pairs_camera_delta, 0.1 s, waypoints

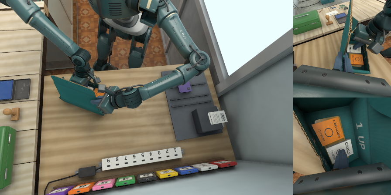R -319 -34 821, -22 63 74, -31 68 -67, 0. L -226 14 693, -83 6 55, 32 -76 57, 5. Base. Camera 836, 9 -31 -95

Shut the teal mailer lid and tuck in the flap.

R: position x=-1 y=+3 z=+0 rotation rx=-0.5 ry=-0.3 rz=+0.0 | L: position x=+0 y=+1 z=+1 rotation rx=-0.3 ry=-0.2 rz=-0.2 grip=-5 | base forward=+0 left=+0 turn_left=+0.0
